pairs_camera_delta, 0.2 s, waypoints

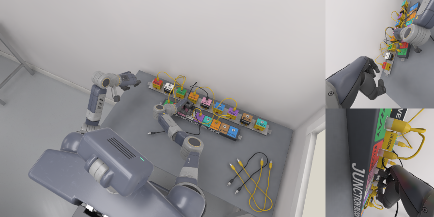R 186 13 1333, 89 40 23, 26 -85 47, 1, tips 14 35 105, 18 57 108, 6 45 63, -10 43 56, -22 42 50. L -169 -117 1226, 1 23 97, -91 41 -9, 10, tips 17 -29 106, 17 -65 108, 6 -43 74, -10 -40 66, -22 -39 60. Base. Camera 1236, -3 -49 -87

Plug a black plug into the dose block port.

R: position x=+2 y=+2 z=+3 rotation rx=-0.3 ry=+0.1 rz=+0.0 grip=-1 thumb thumb_x=+6 thumb_y=+21 thumb_z=-12 index index_x=+5 index_y=-20 index_z=-14 middle middle_x=+0 middle_y=+0 middle_z=+0 ring ring_x=+0 ring_y=-1 ring_z=+0 little little_x=+0 little_y=+0 little_z=+0 | L: position x=+0 y=+0 z=+0 rotation rx=+0.4 ry=-0.5 rz=+0.3 grip=+1 thumb thumb_x=-1 thumb_y=+0 thumb_z=+0 index index_x=+0 index_y=+0 index_z=-1 middle middle_x=+0 middle_y=+0 middle_z=+1 ring ring_x=+0 ring_y=+0 ring_z=+0 little little_x=+1 little_y=-1 little_z=-1 | base forward=-1 left=+0 turn_left=+0.0
